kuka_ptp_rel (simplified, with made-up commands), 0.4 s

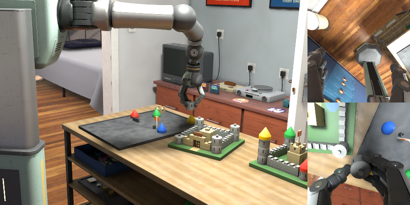R joints 83 87 -99 84 -74 3 16, 391 -621 141, 1 3 -100, 31 95 4, 33, tips 0 -23 143, 23 15 145, 0 28 147, -23 14 144. L joints 143 38 -130 107 -76 36 -120, 499 252 424, 0 0 -100, 0 -100 0, 126, tips 0 76 145, 23 -74 147, 0 -74 147, -23 -74 147. Torso joints 856. Base. Camera -1348 -641 613, 96 10 -26, 11 -99 1

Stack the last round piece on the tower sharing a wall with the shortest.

R: PTP_REL {A1 -2.08, A2 2.46, A3 -0.64, A4 -5.07, A5 1.79, A6 2.67, A7 -16.26}
R: GRIP(18.7)
R: SET_ring({ring_x 0.0, ring_y 1.2, ring_z 0.8})
L: PTP_REL {A1 -0.06, A2 -0.04, A3 -0.04, A4 -0.13, A5 0.02, A6 0.01, A7 -0.09}
